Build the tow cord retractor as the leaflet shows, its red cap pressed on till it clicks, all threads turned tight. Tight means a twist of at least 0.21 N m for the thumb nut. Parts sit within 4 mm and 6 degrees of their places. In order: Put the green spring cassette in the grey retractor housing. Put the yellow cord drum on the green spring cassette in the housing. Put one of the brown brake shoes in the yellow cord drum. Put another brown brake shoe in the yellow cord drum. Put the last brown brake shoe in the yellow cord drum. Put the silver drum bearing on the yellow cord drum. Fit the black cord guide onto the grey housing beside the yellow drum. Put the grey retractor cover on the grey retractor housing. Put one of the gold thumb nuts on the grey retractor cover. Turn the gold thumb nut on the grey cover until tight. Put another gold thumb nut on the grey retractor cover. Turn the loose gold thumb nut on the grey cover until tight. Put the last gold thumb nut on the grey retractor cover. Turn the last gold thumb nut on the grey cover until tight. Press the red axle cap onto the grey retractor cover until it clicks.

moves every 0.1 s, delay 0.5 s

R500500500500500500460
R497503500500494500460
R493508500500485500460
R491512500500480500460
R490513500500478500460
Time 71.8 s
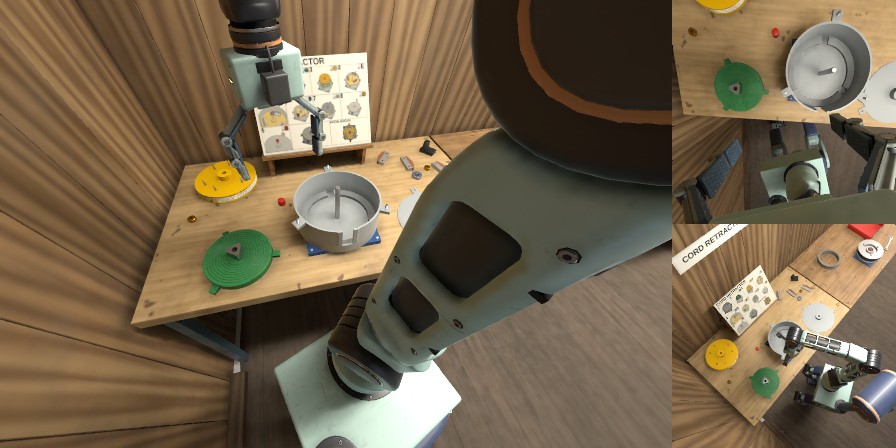C550 R479565342500600500585500552138e530499270

R486517501500483500462
R481523500499490499500
R473531500499494498500
R465539500499494497500
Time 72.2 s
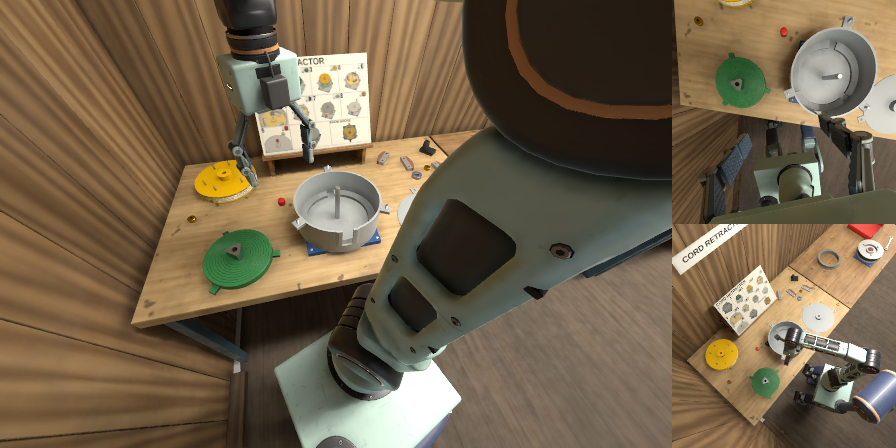C550 R477568342500600500577500564105e529499271

R461545501498493497500
R460546501498492498500
R461546500499492498500
R461545500499493498500
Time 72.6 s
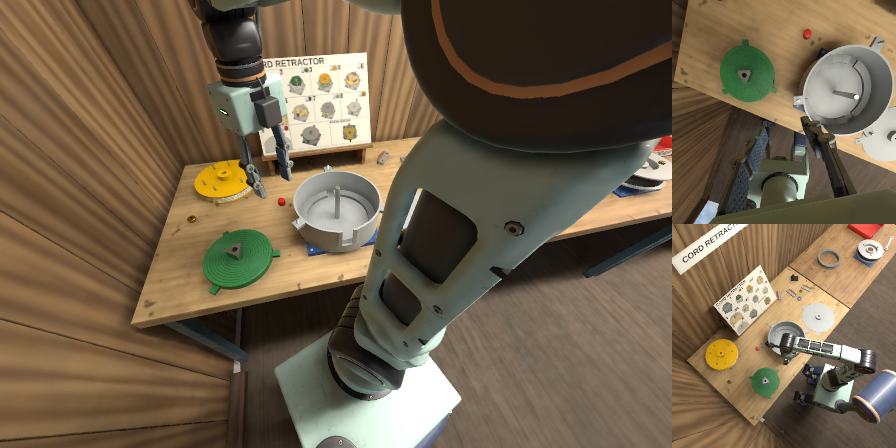C550 R470576342501600499561500579060e525498273

R460546501499493498500
R460546501498493498500
R464545500499493498500
R469544500499494499500
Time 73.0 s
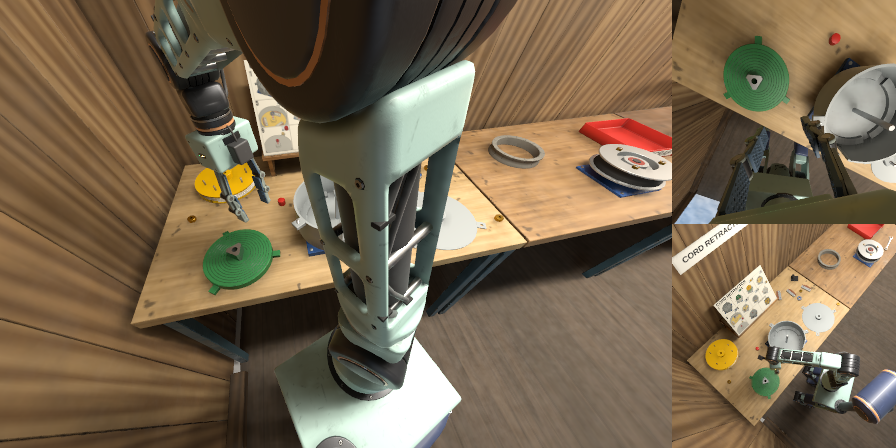C550 R454596342506600496552500585060e508499281

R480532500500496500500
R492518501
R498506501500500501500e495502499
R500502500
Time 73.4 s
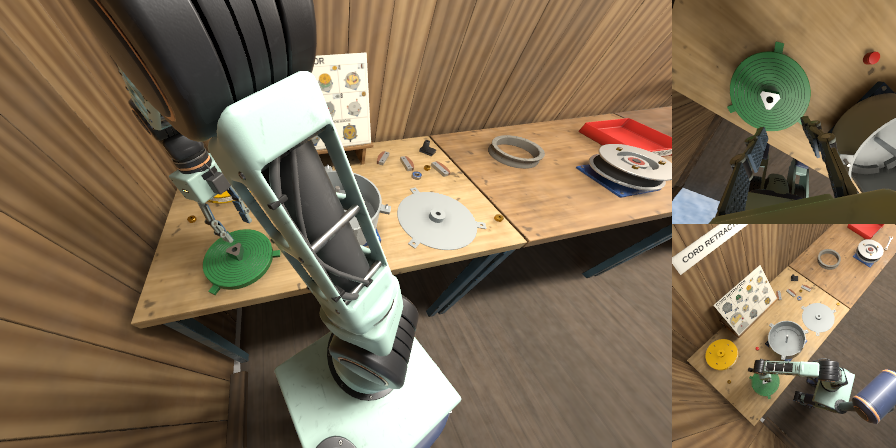C550 R437616342512599494543500590060e488506290

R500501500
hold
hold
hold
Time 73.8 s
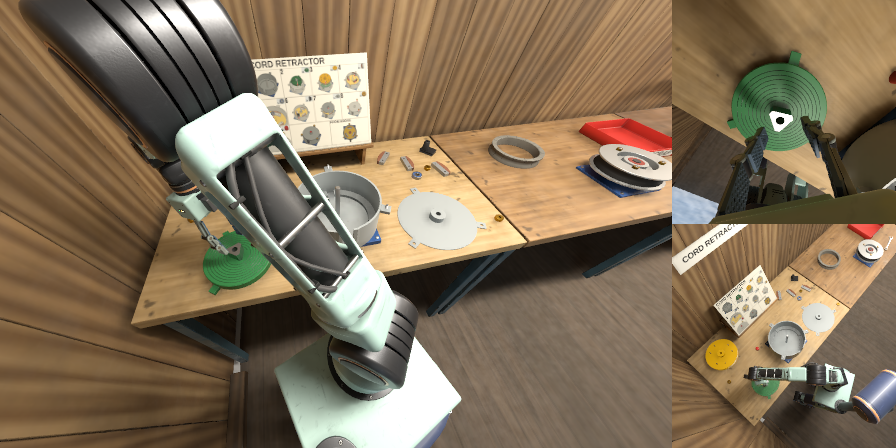C550 R430628342513599494538500592060e476513294

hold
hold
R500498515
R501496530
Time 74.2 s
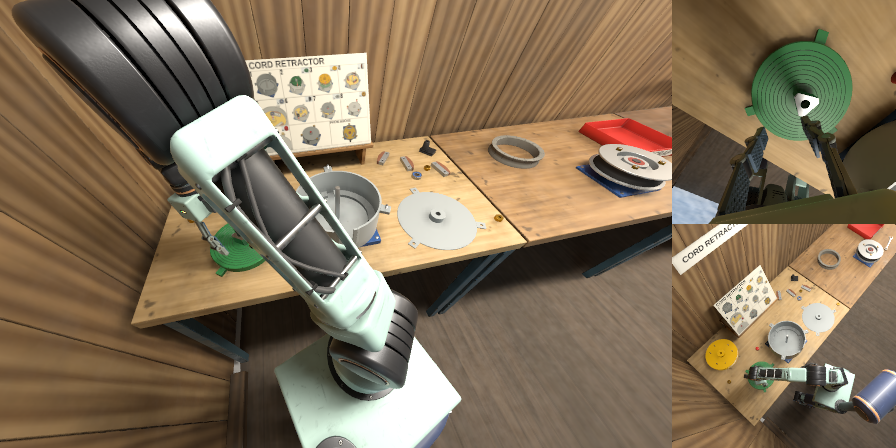C550 R430628342513599494538500592060e475513294

R502496535
R502497531
R500500519
R500504507
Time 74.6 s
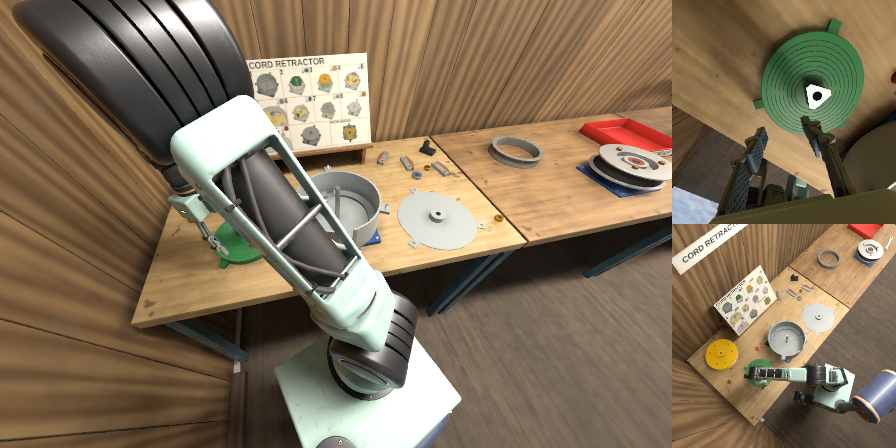C550 R430628343513599494538500592060e475513294

R499504500
R500503499
hold
hold
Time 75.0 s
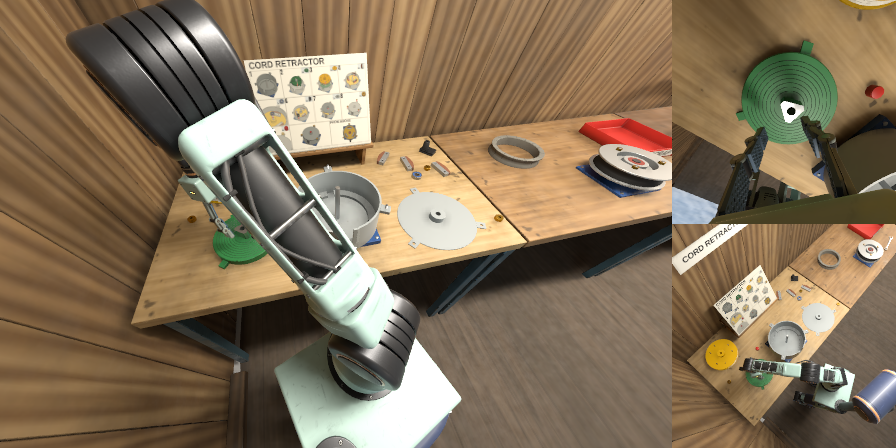C550 R430627356513599494538501592060e473517301

hold
R500505507501501500500
R499511513
R499516512
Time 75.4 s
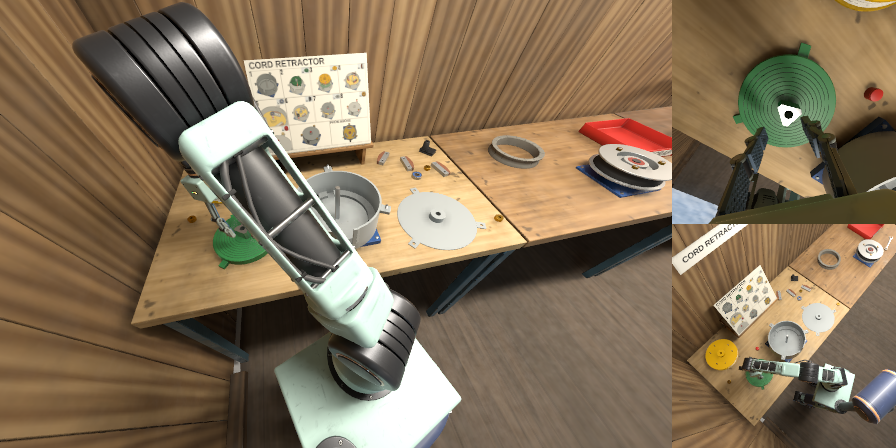C550 R430628357513599494538501592060e472518302

R499517507
R500518503
R500518501
R500516500
R500511500
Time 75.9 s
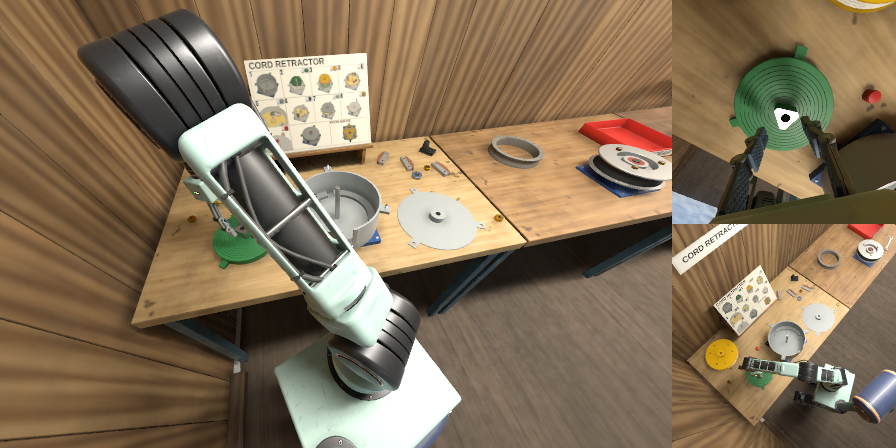C550 R430631360513599495539500592060e471519304

R500506500
hold
hold
R500500500500500500467
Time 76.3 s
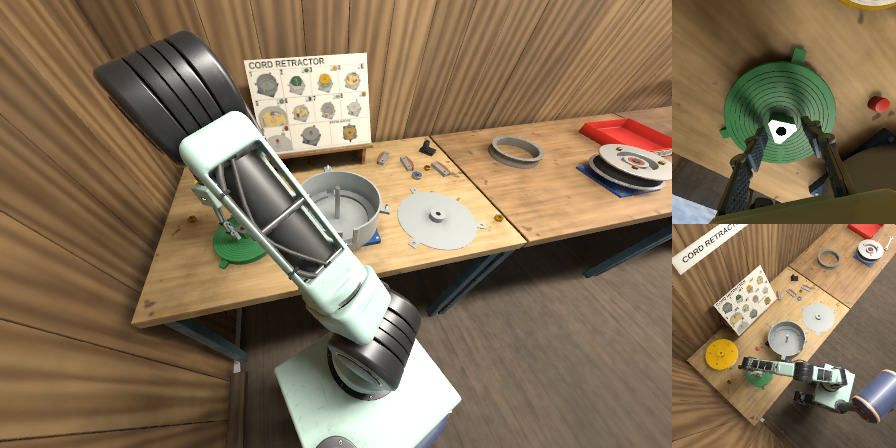C550 R430638361513599495539500592060e468523307

hold
hold
hold
hold
hold
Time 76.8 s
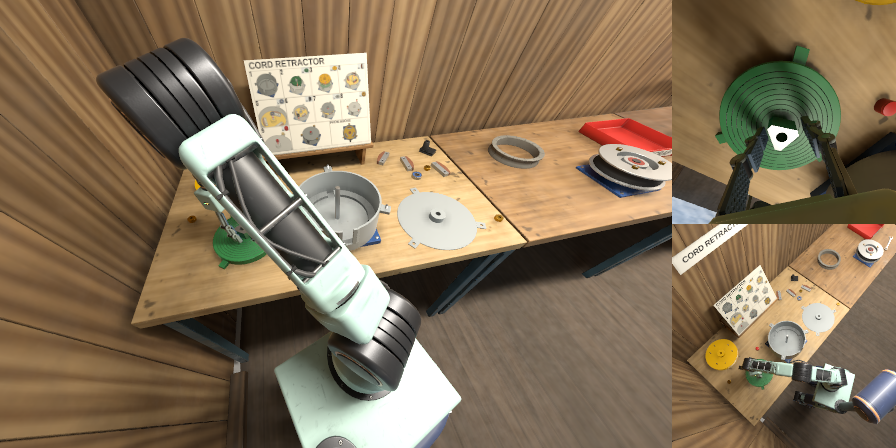C550 R430641361513599495539500592060e467524307

hold
hold
R500485500
R500470500
